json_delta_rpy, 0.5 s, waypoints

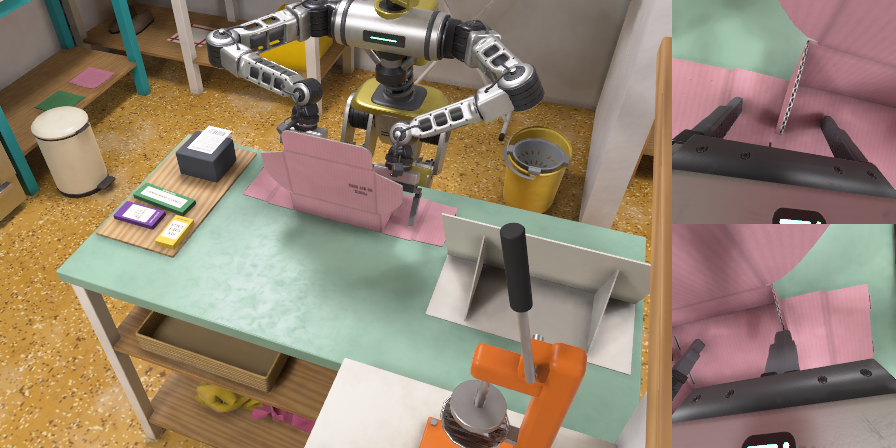R 450 -98 83, 30 1 -95, 1 -100 0, 0. L 458 143 18, 49 0 -87, 1 -100 0, 110. Base. Camera 1539 475 1062, -66 -29 -69, -38 92 -2

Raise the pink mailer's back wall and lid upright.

{"right": {"position": {"x": -8.5, "y": 0.2, "z": -12.7}, "rotation": {"roll": -0.1, "pitch": -7.0, "yaw": 0.0}}, "left": {"position": {"x": -0.5, "y": 1.0, "z": -16.9}, "rotation": {"roll": 0.2, "pitch": 0.4, "yaw": 0.5}}, "base": {"forward": -0.1, "left": 0.1, "turn_left": 0.0}}
